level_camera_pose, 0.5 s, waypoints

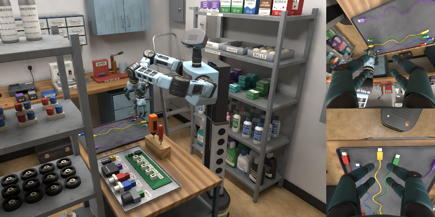R -184 806 1722, -7 100 -5, 52 0 -85, 25, tips 19 -21 131, 19 21 131, -19 21 131, -19 -21 131. L -196 587 1537, -11 88 46, -97 0 -23, 47, tips 19 32 131, 19 -32 131, -19 -32 131, -19 32 131. Base. Camera 884, -1 40 91, 100 2 0
R454701681493600495552500415025t500500500i500500500m500500500r500500500 L451647634489588546403500477047t500500500i500500500m500500500r500500500 B500500500

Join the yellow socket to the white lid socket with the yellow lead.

R454716681492600496552500414025
